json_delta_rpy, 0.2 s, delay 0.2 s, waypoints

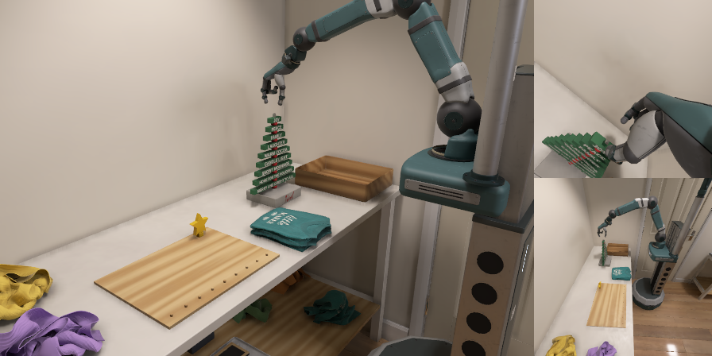R 675 35 1117, -1 4 -100, 100 -2 -1, 29, tips 15 17 125, 15 80 126, 6 43 74. Base. Camera -277 1249 1371, 59 -73 -33, -78 -63 0

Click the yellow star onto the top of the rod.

{"arm": {"position": {"x": -3.6, "y": 99.9, "z": -40.0}, "rotation": {"roll": 2.9, "pitch": -1.7, "yaw": 4.9}, "grip": 0.18, "thumb": {"thumb_x": 0.0, "thumb_y": 8.6, "thumb_z": -1.0}, "index": {"index_x": 0.1, "index_y": -13.2, "index_z": -1.0}, "middle": {"middle_x": 0.0, "middle_y": 0.0, "middle_z": -1.1}}, "base": {"forward": 0.0, "left": 0.0, "turn_left": -0.1}}
